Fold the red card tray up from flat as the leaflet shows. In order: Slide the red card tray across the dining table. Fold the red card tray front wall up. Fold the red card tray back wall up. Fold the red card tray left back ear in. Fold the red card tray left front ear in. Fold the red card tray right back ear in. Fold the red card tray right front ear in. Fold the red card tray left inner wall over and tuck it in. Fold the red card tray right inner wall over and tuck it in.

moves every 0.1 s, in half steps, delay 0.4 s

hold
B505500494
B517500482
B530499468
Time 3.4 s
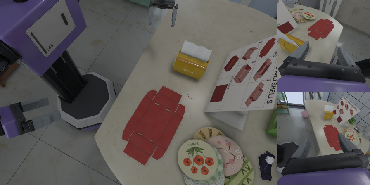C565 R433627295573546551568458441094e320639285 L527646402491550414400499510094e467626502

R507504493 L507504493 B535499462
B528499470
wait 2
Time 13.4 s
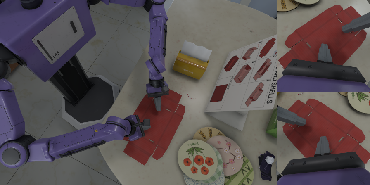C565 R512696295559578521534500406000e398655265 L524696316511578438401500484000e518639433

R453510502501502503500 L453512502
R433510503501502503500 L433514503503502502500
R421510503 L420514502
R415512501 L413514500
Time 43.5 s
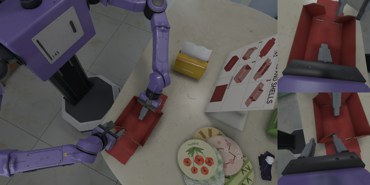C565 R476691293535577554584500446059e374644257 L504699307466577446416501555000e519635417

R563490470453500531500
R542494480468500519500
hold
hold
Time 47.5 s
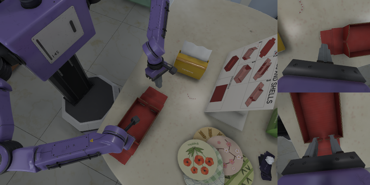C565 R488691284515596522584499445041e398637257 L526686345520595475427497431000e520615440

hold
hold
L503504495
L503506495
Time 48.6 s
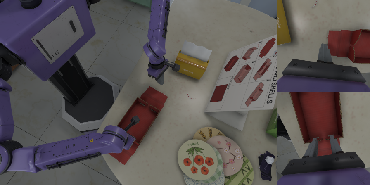C565 R488691284515596522584499445041e398637257 L529687349522596483437501422000e520614439

L502582494529500536500
L499564494521500526500
L499544494
L496522488
L492512480
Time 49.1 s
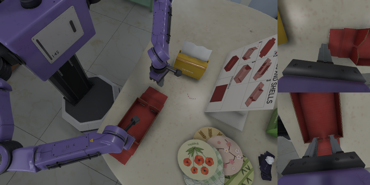C565 R488691284515596522584499445041e398637257 L529694349512599491437500422000e521616434

L492506480
L494506484498502499500
L498504489489500488500
L501502491478500476500
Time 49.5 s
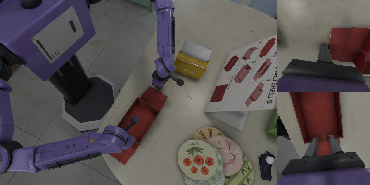C565 R488691284515596522584499445041e398637257 L528702348501600500437500422000e521619427

L501500491468500462500e497508555
L501498488461502454500e495514564
L501498488457502449500
L500496486452502446500
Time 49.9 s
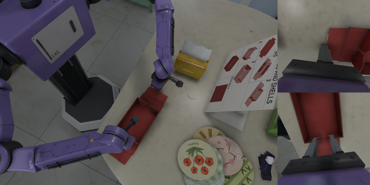C565 R488691284515596522584499445041e398637257 L527702347502600499437501422000e521619425

L500496486446496454500
L498494484440492467500
R501524498501500503500 L501490484436484495500
L503484485435480519500
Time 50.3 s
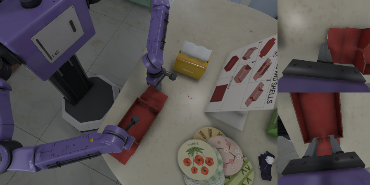C565 R488691284515596522584499446041e398637257 L527701346525595482438501422000e521620434

L499472480438484531500
L496460473446490534510
L493448464458496527506
L488442453468500519500
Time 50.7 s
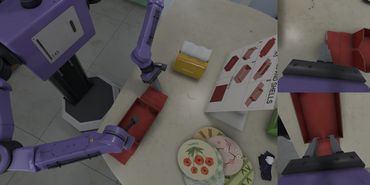C565 R488691284515596522584499446041e398637257 L528700346545579458441491420000e519625444

L485440444477500513506
L480444436484500509527
L476456424
L475472418496500502517
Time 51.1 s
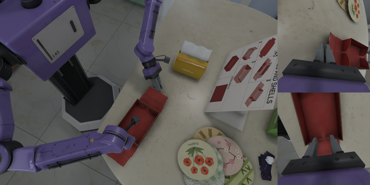C565 R489691284515596522584499446042e398637257 L527695343536570438451458424004e515628455

L473490417497500501500
L477506422
L483520436498498496500
L490526447496496495500
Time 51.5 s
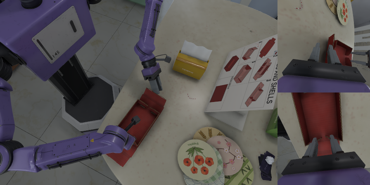C565 R489691284515596522584499446042e398638257 L524686334532565431454448428028e516627452

L494522465
L500516478499498497503
L503510488500498500503
hold
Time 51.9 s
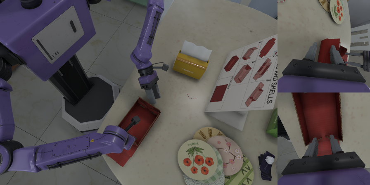C565 R489691284515596522584499446042e398638258 L521685322533564431454447429045e520628440

hold
hold
hold
hold
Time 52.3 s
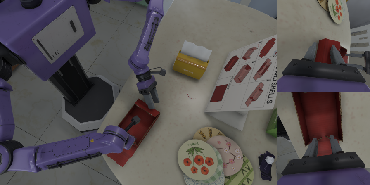C565 R489691284515596522584499445042e398638258 L520687319535563430454447429048e520631435

L502510482501502498495
L503514471501504498488
L504522462504504493500
L507528464509502489496
L509532468524500478500
L510534478538498468500
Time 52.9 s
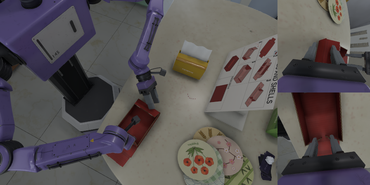C565 R489691284515596522584499446042e398638258 L520687318535562430454446429048e520631435

L509534482552498458500
L509534487563498453503
L508534491566498452500
R497520498501500503511 L506528494561500456500
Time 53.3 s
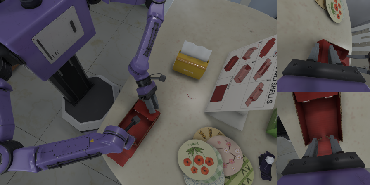C565 R489691284515596522584499446042e398638258 L520690313537563432450451428032e520632428

R497506498 L504518498543500468500
R495498497499500504500 L504510498524500482493
R494496498 L504504501508498496500
R494498498 L504502501499498502487
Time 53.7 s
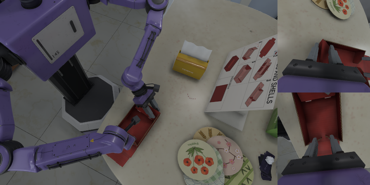C565 R489691284515596522584499445042e398638258 L521695311553570452443487419035e519625410

R497500501 L505502503495498504500
L504502505493500503490
L506500506492500504490
L504500505492500504490
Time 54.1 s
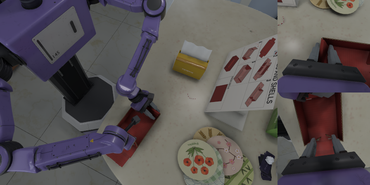C565 R489690283515596522584499446052e398637257 L521697310562570464443509419031e516621399

L506500506492500504500
L505498503492500502494
L505498503
hold
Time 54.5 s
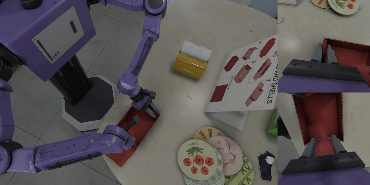C565 R488690283514597522584500446053e398636257 L522697311559571462443504418017e517622402

L504500501496500499500
L503500499
hold
hold
